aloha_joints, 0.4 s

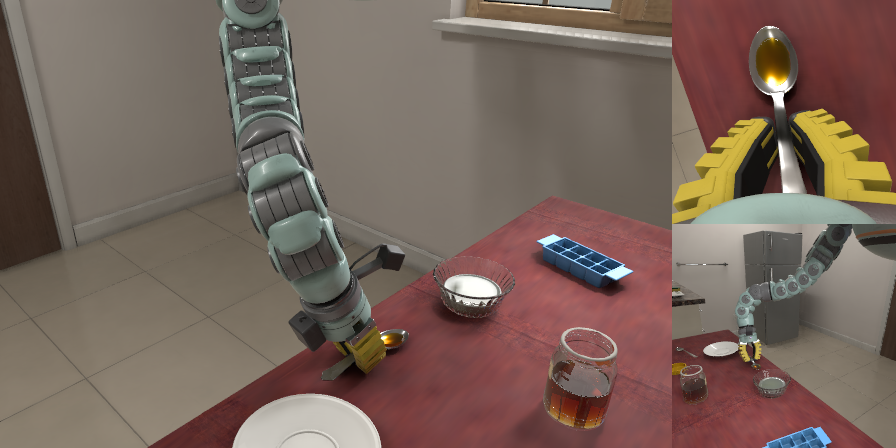R joints -53 11 -1 12 19 -31 -117, 360 328 18, -39 7 -92, 16 99 1, 11. Torso joints 685. Camera 791 715 482, -63 -63 -45, -70 71 -1
[-0.926, 0.190, -0.026, 0.211, 0.326, -0.533, -2.048, 0.12, 0.685]

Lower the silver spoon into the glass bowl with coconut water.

[-0.925, 0.177, -0.029, 0.244, 0.321, -0.562, -2.018, 0.10, 0.685]
